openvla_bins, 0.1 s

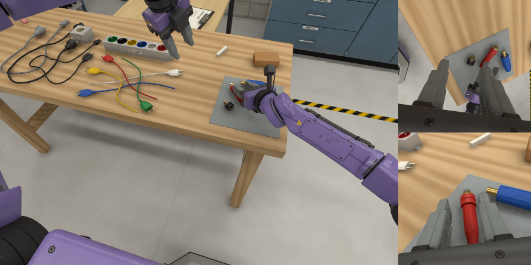R 145 -153 741, -33 -46 82, 93 -29 21, 37. L -45 -218 557, 21 38 90, 69 -71 14, 42. Camera 577, 0 -58 -81

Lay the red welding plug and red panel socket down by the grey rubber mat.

129 129 114 128 128 128 121 128 128 128 128 128 128 113
